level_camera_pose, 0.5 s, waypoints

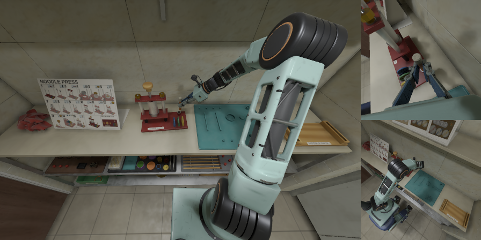R 7 501 567, -69 71 14, 20 0 98, 13. Base. Camera 616, 0 76 65, 100 0 0
R502625392431571514520500598013 B500500500

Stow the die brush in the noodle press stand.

R500629391431571514519500598007
